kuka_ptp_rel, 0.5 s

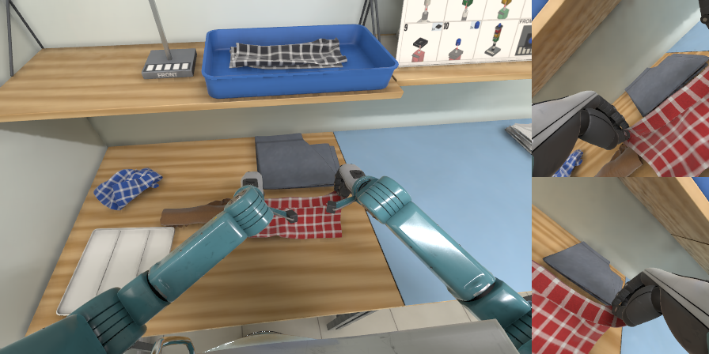R joints 9 32 -25 114 0 -66 47, 470 -249 926, 19 0 -98, 97 -15 19, 0, tips 15 46 121, 21 54 124, 4 56 124. L joints 27 2 -55 94 -19 -78 57, 471 -13 924, 19 1 -98, -98 0 -19, 0, tips 15 -42 123, 20 -56 125, 5 -54 124. Torso joints 419. Base. Head -6 52. Camera 111 -7 1469, 62 -6 -78, -10 -99 0

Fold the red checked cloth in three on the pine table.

R: PTP_REL {A1 4.48, A2 -2.82, A3 -1.50, A4 -9.24, A5 0.68, A6 3.54, A7 -1.78}
L: PTP_REL {A1 2.59, A2 -1.62, A3 1.67, A4 -9.45, A5 2.07, A6 6.37, A7 0.29}
